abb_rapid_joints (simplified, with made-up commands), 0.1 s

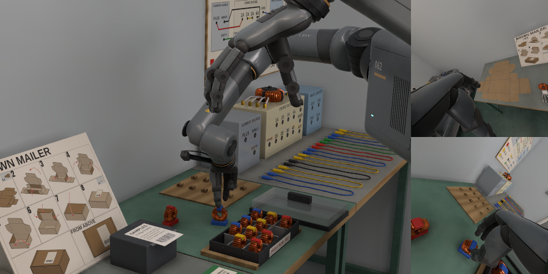R joints 68 73 -99 100 -112 90 -22, 414 -369 76, -1 -5 -100, -34 -94 5, 29, tips 17 24 123, 26 69 125, 6 69 125, -13 40 66. L joints 21 91 16 123 88 -90 38, 494 352 503, 0 0 -100, -100 0 0, 96, tips 17 13 122, 29 -106 123, 6 -107 125, -18 -107 121. Torso joints 731. Base. Camera 690 1203 687, -14 -95 -27, -99 14 1
T_ROB_R: MoveAbsJ [68.2,73.1,-98.9,100.1,-111.8,90.3,-22.1], v10, fine, tool0;
T_ROB_R: g_MoveTo 28.7;
T_ROB_R: Set_thumb [16.6,23.9,123.3];
T_ROB_R: Set_index [25.5,68.8,124.7];
T_ROB_R: Set_middle [5.6,69.3,124.7];
T_ROB_R: Set_ring [-13.1,39.9,66.3];
T_ROB_L: MoveAbsJ [20.5,90.8,16.2,122.5,87.8,-90.2,38.1], v10, fine, tool0;
T_ROB_L: g_MoveTo 96.0;
T_ROB_L: Set_thumb [16.8,12.7,122.0];
T_ROB_L: Set_index [29.1,-106.0,123.5];
T_ROB_L: Set_middle [5.6,-106.9,124.6];
T_ROB_L: Set_ring [-18.0,-107.0,121.0];
Set_torso [731.3];
Set_base [0.0,0.0,0.0];

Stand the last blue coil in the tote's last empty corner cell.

T_ROB_R: MoveAbsJ [68.3,71.9,-100.3,98.7,-111.9,88.9,-21.9], v60, fine, tool0;
T_ROB_R: g_MoveTo 25.9;
T_ROB_R: Set_thumb [16.7,25.8,123.3];
T_ROB_R: Set_index [25.5,65.8,124.7];
T_ROB_R: Set_middle [5.6,66.3,124.7];
T_ROB_R: Set_ring [-13.3,40.1,65.6];
T_ROB_L: MoveAbsJ [20.7,90.9,15.9,122.4,87.9,-90.1,38.1], v20, fine, tool0;
Set_base [-0.1,-0.1,0.0];
